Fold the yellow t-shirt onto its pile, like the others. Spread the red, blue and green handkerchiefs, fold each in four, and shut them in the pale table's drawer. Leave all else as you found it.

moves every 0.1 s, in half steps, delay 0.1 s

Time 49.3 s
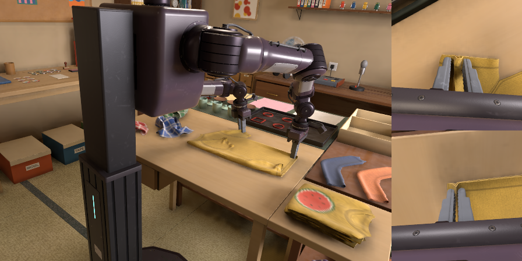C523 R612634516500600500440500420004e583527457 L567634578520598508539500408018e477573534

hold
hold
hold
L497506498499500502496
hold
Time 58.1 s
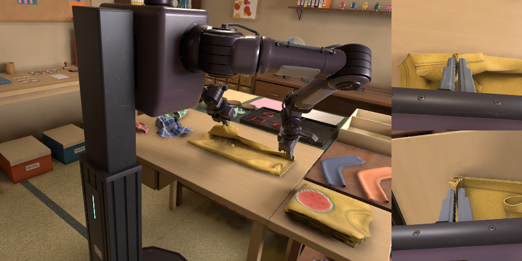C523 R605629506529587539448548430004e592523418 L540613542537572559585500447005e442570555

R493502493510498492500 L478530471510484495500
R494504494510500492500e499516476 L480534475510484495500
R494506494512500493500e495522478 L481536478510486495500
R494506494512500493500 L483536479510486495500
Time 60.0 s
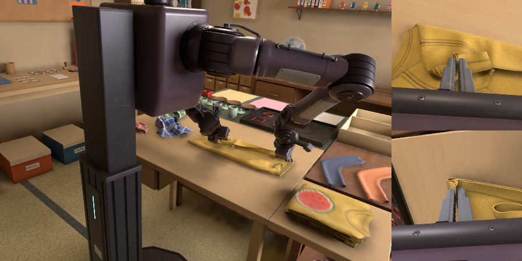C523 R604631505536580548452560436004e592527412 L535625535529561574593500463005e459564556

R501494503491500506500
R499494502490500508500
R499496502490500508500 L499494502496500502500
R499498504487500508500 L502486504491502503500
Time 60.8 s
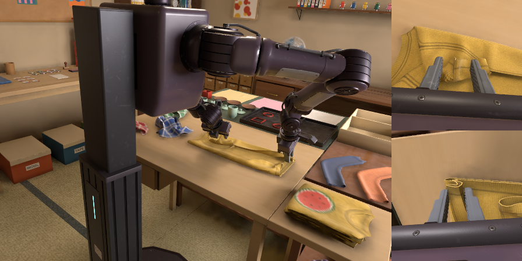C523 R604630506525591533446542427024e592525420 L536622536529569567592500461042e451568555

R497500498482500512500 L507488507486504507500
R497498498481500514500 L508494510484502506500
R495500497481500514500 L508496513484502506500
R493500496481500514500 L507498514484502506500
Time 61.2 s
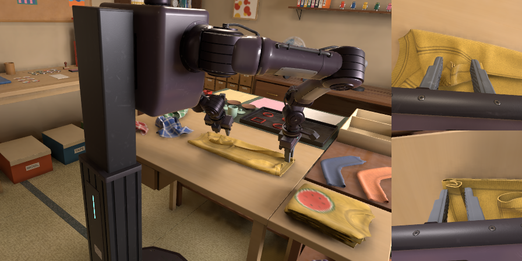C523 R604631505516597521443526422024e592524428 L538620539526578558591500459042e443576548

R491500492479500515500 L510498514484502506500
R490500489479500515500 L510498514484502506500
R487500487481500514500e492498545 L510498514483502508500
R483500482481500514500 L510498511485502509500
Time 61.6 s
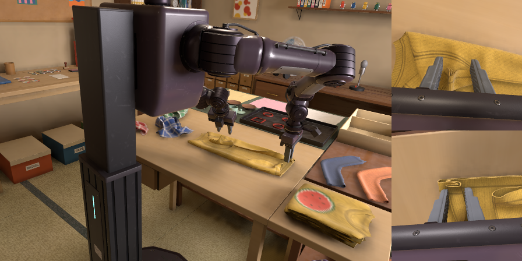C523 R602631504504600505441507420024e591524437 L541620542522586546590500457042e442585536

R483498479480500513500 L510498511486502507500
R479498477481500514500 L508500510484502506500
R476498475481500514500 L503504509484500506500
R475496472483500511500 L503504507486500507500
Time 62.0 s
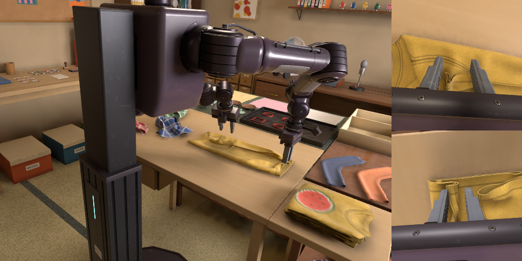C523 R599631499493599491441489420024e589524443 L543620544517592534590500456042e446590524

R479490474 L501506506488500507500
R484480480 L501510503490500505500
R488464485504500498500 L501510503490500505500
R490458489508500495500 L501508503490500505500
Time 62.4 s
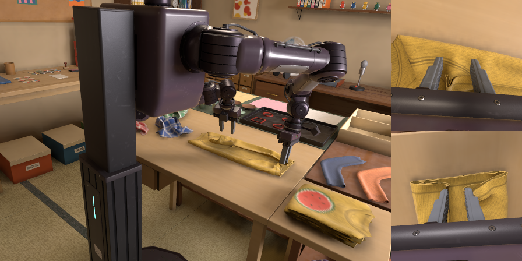C523 R595628494490599486441483421024e590522439 L544622545512596525590500456042e450591518

R494470494 L499504502
hold
hold
hold
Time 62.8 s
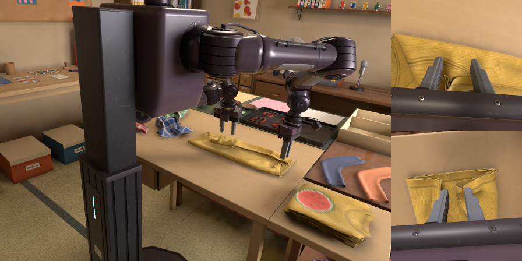C523 R594623493492599489441487420024e591520436 L544623546511597522590500456042e452591517

L498498499
hold
L497504498
L495514497496500502500
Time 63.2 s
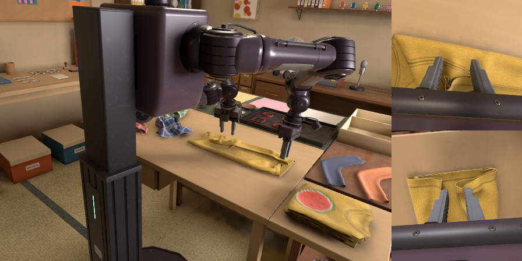C523 R594623493492599489441486420024e591520436 L544623546511597522590500456042e451591517

L493520493493500503500
L490520489493500503500
L488516485493500503500
L487510484
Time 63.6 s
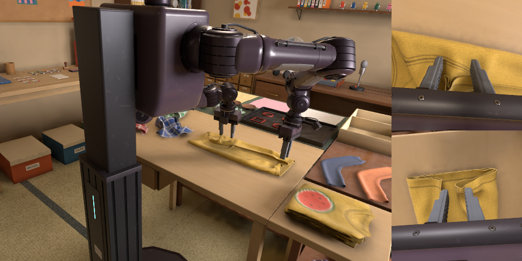C523 R594623493492599489441486420024e591520436 L543628544508598518590500456042e451592514

L485506483497500501500
L481504478
L480502475
L479502474503500499500
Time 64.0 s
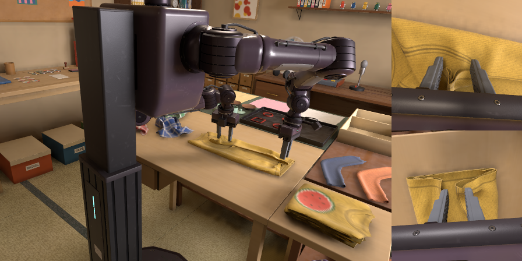C523 R594623493492599489441486420024e591520436 L540629539508598516590500456042e448592512

L478500476504500498500
L478498476504500498500
L476500475505500496500
L477500473505500496500
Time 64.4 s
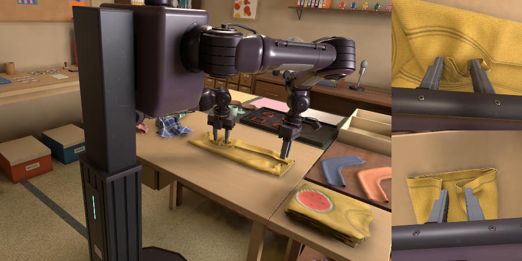C523 R594623493492599489441486420024e591520436 L536629534509598519590500456042e441593514

L477500473504500498500
L476500475506500499500
L474500474507500497500
L474500474505500496500
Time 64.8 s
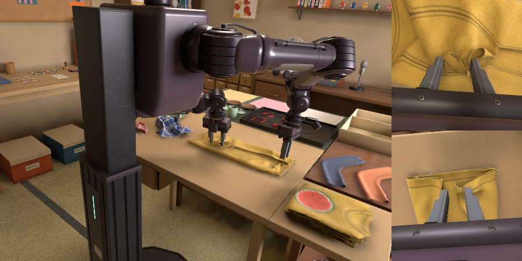C523 R594623493492599489441486420024e591520436 L531630528511597523590500456042e434592518

L474500474505500496500
L476502478506500499500
L480500482506500499500
L484494485504500498500
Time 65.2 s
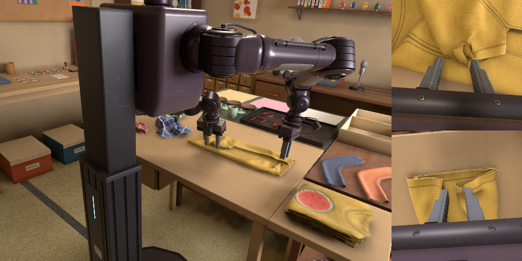C523 R594623493492599489441486420024e591520436 L526630523513595527590500456042e429590524

L487488487
L488482490501500498500e497500498
L490476489e498500499
L491474492503500499500e502500501
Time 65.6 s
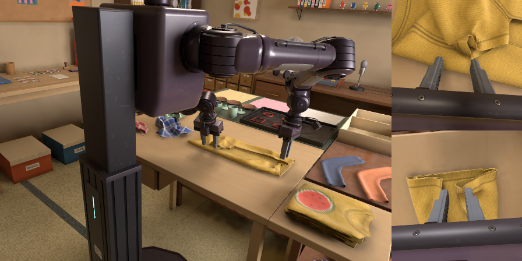C523 R594623493492599489441486420024e591520436 L523627520515595529590500456042e428589525

L494474494503500499500
L495472497503500499500
L495478497
hold
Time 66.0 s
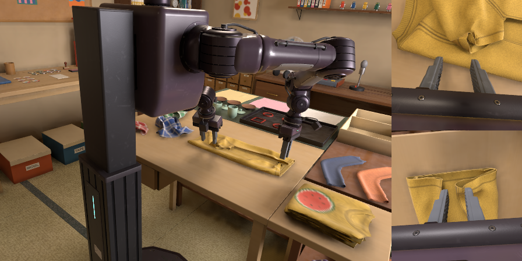C523 R594623493492599489441486420024e591520436 L522621519515594531590500455042e429589526

hold
hold
hold
L507498507497502501467
L515496514494506501500
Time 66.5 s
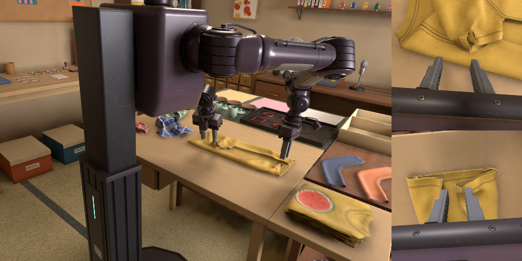C523 R594623493492599489441486420024e591520436 L523621520515594530589500455042e429589525

L518498516494508501500
L518500516496508502500
L520498518495510504500
L521498519493510503500
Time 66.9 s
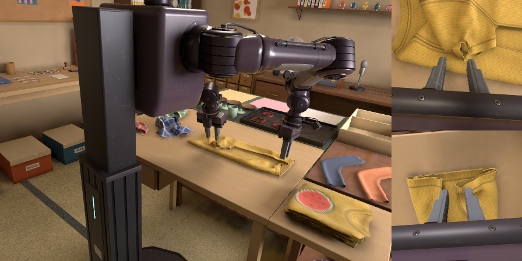C523 R594623493492599489441486420024e591520436 L528620523515596525586500449016e432592518

L520498520493510503500
L519498519492512505500
L519498519492512505500
L520500520495512504500
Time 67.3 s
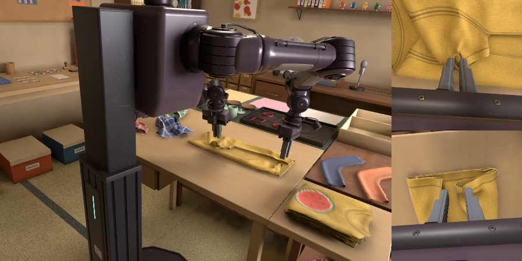C523 R594623493492599489441486420024e591520436 L532620528513598517581499442007e439593510

L522502521498514503500
L522506524499516502500
L521512523497516501500
L517514518497516501500
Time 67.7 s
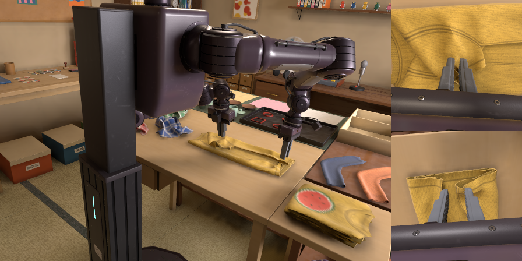C523 R594623493492599489441486420024e591520436 L538622533513598513574500433007e445593507

L508518510499516502500
L499522502500516500500
L490522493501516498500
L480520487501512498500
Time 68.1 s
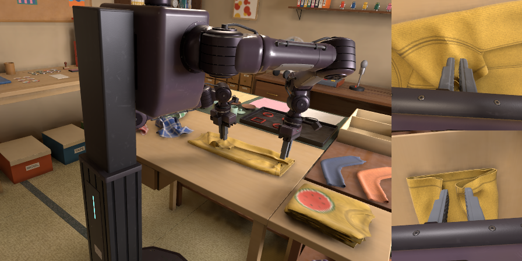C523 R594623493492599489441486420024e591520436 L538627534514598511565500424007e445593506

L470514480503508495500
L465506477505502492500
L461502475507500493500
L460502474507500493500
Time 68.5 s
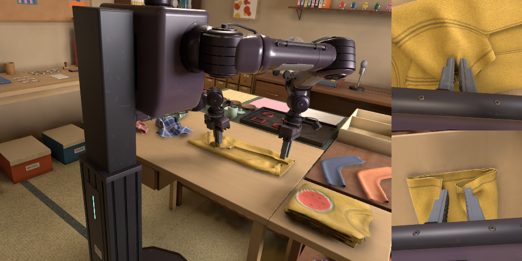C523 R594623493492599489441486420024e591520436 L532629529519597515562500422007e434594507

L461504475507500490500
L462504478507500490500
L468504479505500492500
L477502480505500492500
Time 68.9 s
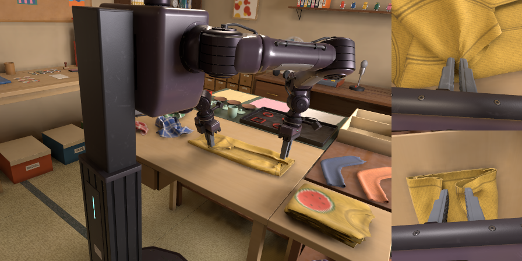C523 R594623493492599489441486420024e591520436 L524630524525595520562500422007e420591515

L485494483504500493500
L490482486503500495500
L493474488502500497500
L494470491502500497500
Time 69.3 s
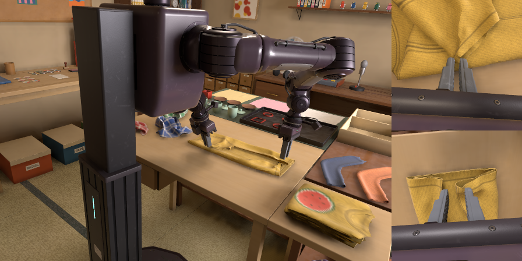C523 R594623493492599489441486420024e591520436 L522627521529593523562499422007e417588522

L496480495
hold
hold
hold
R502498504501506498518 L507494493501500498535
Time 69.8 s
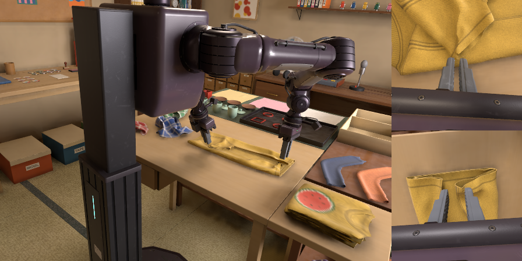C523 R594623493492599489441486420024e591520436 L521625520530593523562499422007e417588522

R505496510502514497500 L516490487503502499500
R506496513502518497500 L520488484503502499500
R508496513503518495500 L521488483502502497500
R507496514503518495500 L524488482502502497500
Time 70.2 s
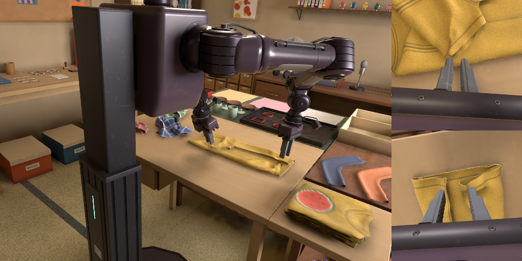C523 R596623495493599491433489427042e591520436 L525622517531592524561500421025e422588526

R507496514503520495500 L525488480502502497500
R507496514503522495500 L528488480503502495500
R507496514505522496500e500498507 L528488480503502495500
R507496514505522496500 L530490479502502497500
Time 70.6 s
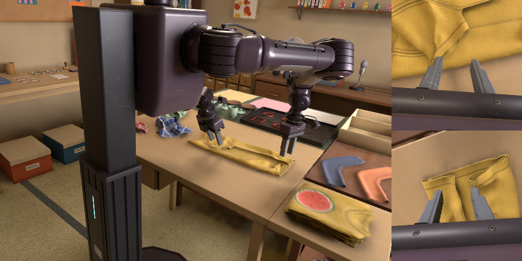C523 R598622499495600495422493438042e591521437 L531620513534590526560500420042e430587530

R507496514504524493500 L531490477502504497500
R505498510504526493500 L531492477503504495500
R503498509503526495500 L534494477503502495500
R505498508505526496500 L536498478502502497500
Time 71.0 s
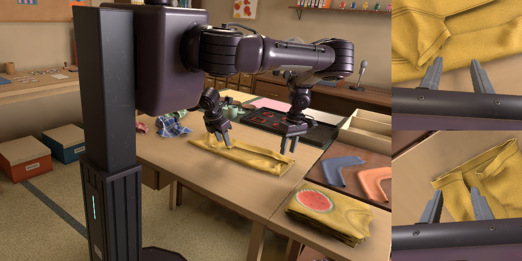C523 R600622502499600499411498454042e591522436 L539618508537589527559500419042e440587532

R501498506505528496500 L537498476502502497500
R499498504504530498500 L535498475502502497500
R499498504504528501500 L537498476502502497500
R499498504504528501500 L537500476501502496500
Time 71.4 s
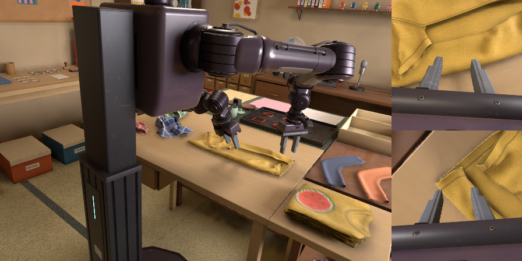C523 R601622503501600502403501475042e591523434 L548618503540587529557501418042e450586531

R499498504504530498500 L537500476501502496500
R499500504504530498500 L537500476502502497500
R498500503504528501500 L537500476502504497500
R498500503504528501500 L537500476502502497500
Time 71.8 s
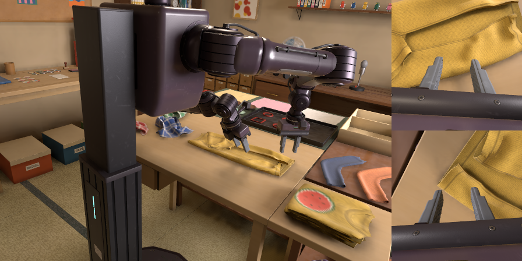C523 R601622504502600505400502497042e591525433 L557619498542586529556501417042e459585529

R498500503506528499500 L537500476502502497500
R498500503504528498500 L536502478501502496500
R498500503503526499500e499502504 L534504477501502496500
R498500503503526499500 L533504479502502497500
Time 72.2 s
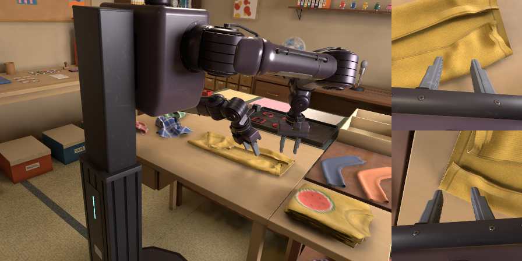C523 R601623505504600507402502519042e591526432 L565620493545584530555500417042e467583527

R499500502503526499500 L533504479502502497500
R497500501504524501500 L532504480
R497500501506522499500 L531504482502502497500
R497502501503522499500 L529506481
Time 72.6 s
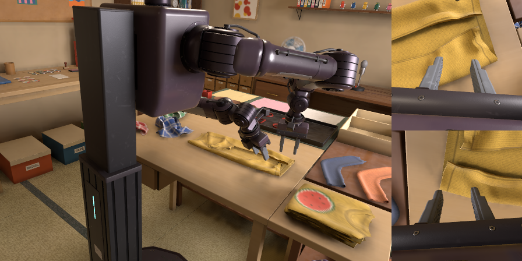C523 R601623505505599509407501538042e592527430 L573621489546583531554501416042e474580523

R496502502503522499500 L526506481501502496500
R498500503503520499500 L524506485
R497500501503518499500 L523508486501502498500
R497502501503518499500 L521506485501502498500
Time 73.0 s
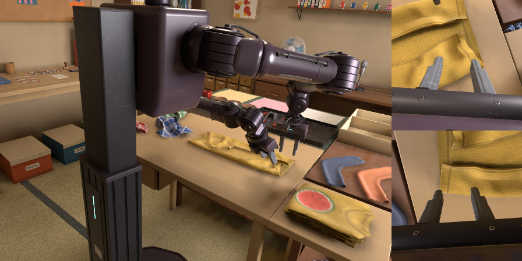C523 R601624506507599510415501552042e591529430 L580623485549582531553500415042e480578519

R497502501503516499500 L518506488501502498500
L509502494
hold
hold
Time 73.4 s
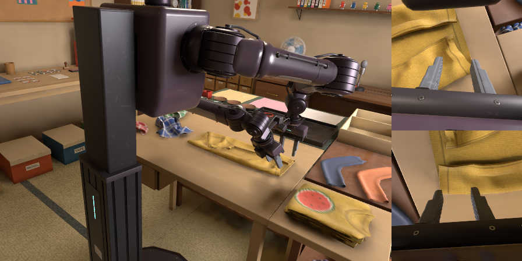C523 R601625506508599511420500560042e591530429 L584624483549581531552501415042e482577517

L497498501
hold
hold
R497504501 L499504502501502498500
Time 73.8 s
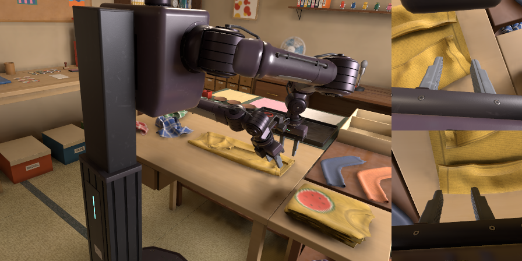C523 R601625506508599511419500559042e591530429 L584624483549581531552501415042e482577517

R497512501 L499510504501502496500
R499516502 L500516507501502496500
R498518503501500498500 L500518507502504497500
R498520503 L500518507502504497500
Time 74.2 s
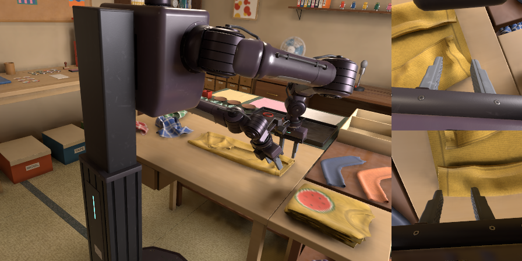C523 R602628507509599512419500559042e591531430 L584627484552580531550500414042e481577519

R499518502 L500516507501504496500e504494512
R499514502501500498500 L500514507501504496500e504494512
R496512502e498502506 L500512507502502497500
R497508501e498502506 L499506502501502498500
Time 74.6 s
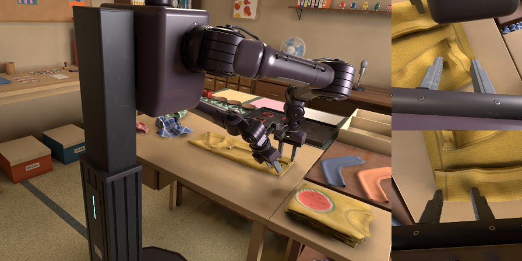C523 R602632507509599512419500559042e591533431 L585631486555578530548500412042e482576522

Re499498504
hold
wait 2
L497500501
L496500502
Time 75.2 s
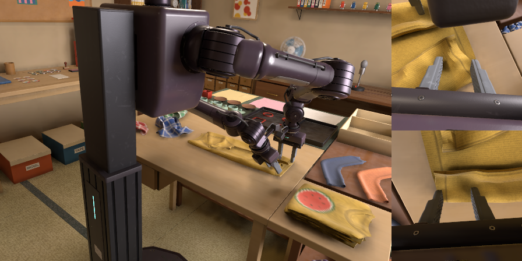C523 R602633507509599512419500559042e591532431 L585631485555578530548500412042e482576522

L496500502
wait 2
L497500501
R497502498 L499502502
R497504498 L499504502
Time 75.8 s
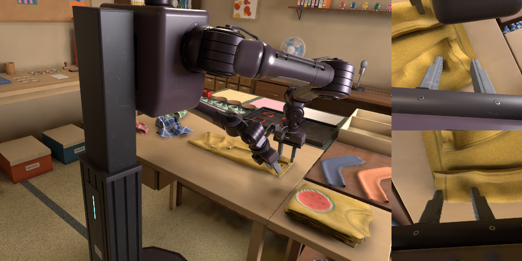C523 R602633507510599512419500559042e591533431 L585632486556578530548500412042e481576522

hold
R497504498
L499504502
R497504498 L499506502
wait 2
R497506498
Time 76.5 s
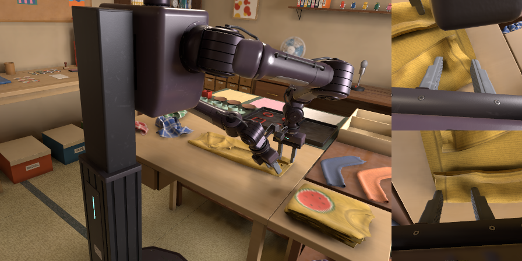C523 R602633507510599512419501559042e591533432 L585632486556577530548500412042e482576522

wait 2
R495506497500500500495 L498504503500500500494
R494506498
R493506500499500502490 L497504505500500500490
R493506500499500502490 L496504507
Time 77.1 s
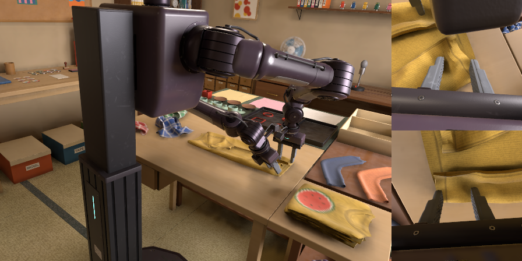C523 R602633507510599513420501559042e591533432 L585632486556577530548499412033e481576522

R492506502499500502490 L496506507502500501497
R492504502500500500496 L496506507
R493506500500500500491 L496506507500500500495
R493506500 L496506507
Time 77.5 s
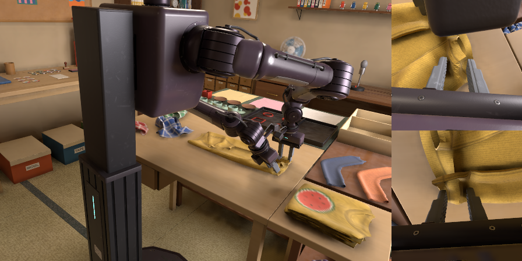C523 R601633508510599513420501559024e590533432 L584632487556577530548499412026e481576523

R493506500499500502497 L496506507501500503495
R493506500 L496506507
R493506500500500500495 L496506507500500500496
R492508502 L495506508
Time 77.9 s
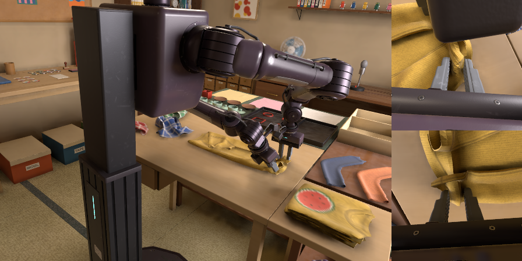C523 R600633508510599513420501559018e590533432 L584632487556577530548499412018e480576523

R493506500500500500495 L494506506502500501495
R493506500 L496506507
R493508500499500502493 L496506507499500502493
R492506502499500502493 L496506507499498502493
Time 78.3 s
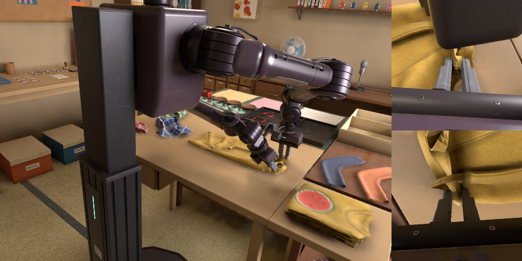C523 R599633508510599512420501560010e590533433 L584632488556577530548499412006e480576524

R494506501500500500495 L495506504
R494506501500500500495 L495506504
R496506499500500500495
hold
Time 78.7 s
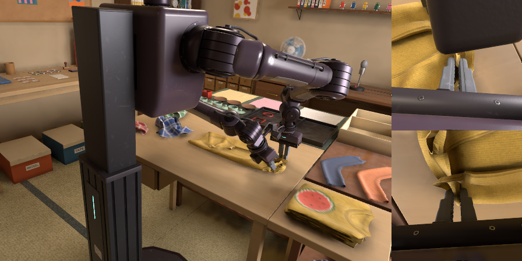C523 R599633509510599512420501560008e590533433 L584632488556577530548499412006e480577524

hold
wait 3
R490484505501500503500 L489484510502498501500
R482460510 L481462514501494503500
R480450513 L480450513498492499500
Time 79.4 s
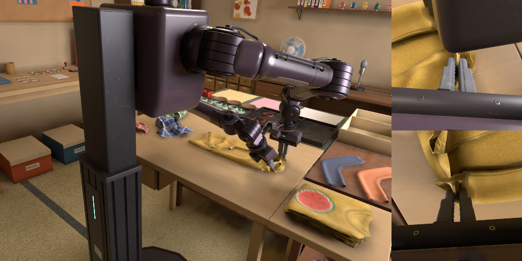C523 R598629510509599513420499559008e591532433 L582628490555578531550500413005e478577526

R477450514499500497500 L478452512498494496500
R476454515 L477454514498494496500
R476456515 L476456515498492499500
R473460516 L475458517498492499500
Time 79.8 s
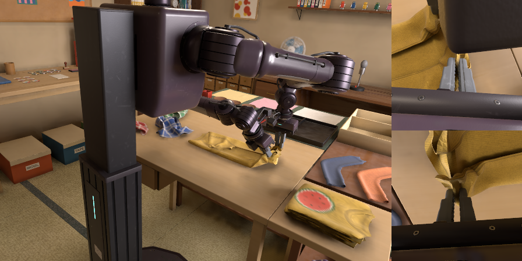C523 R593619513510599513420500559008e591529434 L577618493555577533554497416005e475578529

R472460518499500497500e497482522 L472460518499492497500
R470460521e496480528 L469462518498492496500
R468462520e496480524 L468464520498492496500
R465466520e495480526 L467466521499492497500
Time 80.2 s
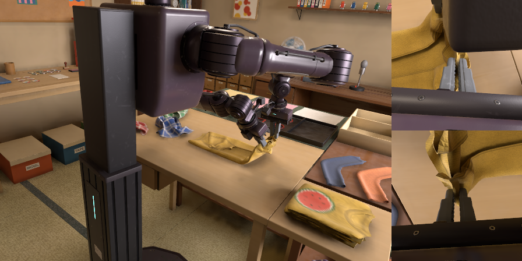C523 R587611517511599512420501559008e590524439 L571610497554576535559494419005e470578534

R467468521e493470533 L469466523499492497500
R466470523498500499500e492466535 L466470523497492498500
R463472524499500497500e488466537 L463474524497492498500e484502506
R460476524e486474536 L463476524499492497500e475504517
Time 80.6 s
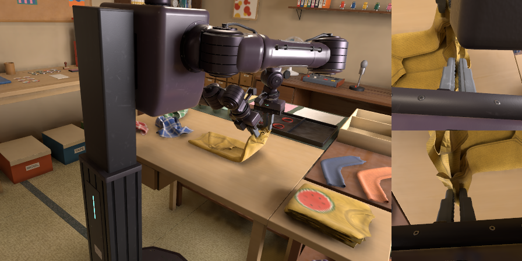C523 R579604523512599512420502559008e588517446 L564603502553576536564492423005e465578538

R460476524e486476536 L463478524499492497500e470502516
R462480525e483474537 L462482525498492496500
R462484525499500497500e481484540 L460486524497492498500
R462488525e482490536 L460488524498492499500
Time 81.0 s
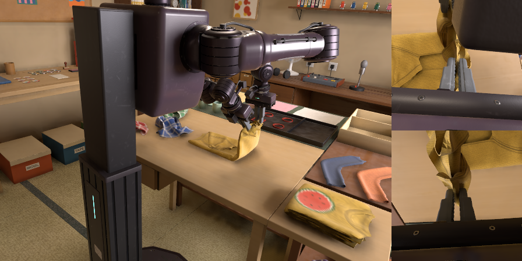C523 R571600528513598512420503559008e585512453 L556599508553576538568489427005e458578542

R460490524e482498536 L462490525498492499500
R460494524e481500533 L461494527498492496500
R460496524501500498500e478502538 L462496525498492496500
R460500524e477506540 L460502524498494499500
